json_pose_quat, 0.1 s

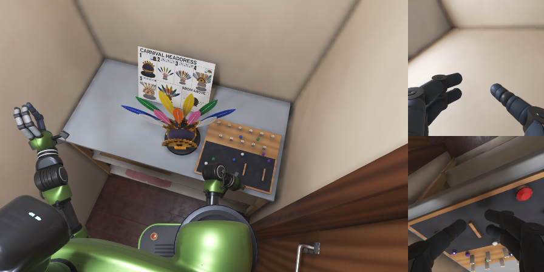R 372 -343 885, 28 -20 -94, 57 82 -1, 25, tips 0 -22 146, 12 20 147, -12 20 147. L 481 373 1348, 66 25 71, 66 24 -71, 38, tips 0 28 146, 12 -27 146, -12 -26 147. Base. Camera 79 -199 2022, 42 0 -91, 1 -100 0
{"right": {"position": [0.372, -0.343, 0.885], "rotation": [0.165, 0.291, 0.941, -0.057], "gripper": 0.025, "thumb": [0.000, -0.022, 0.146], "index": [0.012, 0.020, 0.147], "middle": [-0.012, 0.020, 0.147]}, "left": {"position": [0.481, 0.373, 1.348], "rotation": [0.758, -0.316, 0.217, -0.528], "gripper": 0.038, "thumb": [0.000, 0.028, 0.146], "index": [0.012, -0.027, 0.146], "middle": [-0.012, -0.026, 0.147]}, "base": [0.000, 0.000, 0.000]}

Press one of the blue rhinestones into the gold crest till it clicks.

{"right": {"position": [0.373, -0.344, 0.884], "rotation": [0.165, 0.291, 0.941, -0.056], "gripper": 0.024}, "left": {"position": [0.481, 0.372, 1.349], "rotation": [0.758, -0.316, 0.217, -0.527], "thumb": [0.000, 0.029, 0.146], "index": [0.012, -0.026, 0.147], "middle": [-0.012, -0.027, 0.147]}, "base": [-0.006, -0.020, 0.118]}
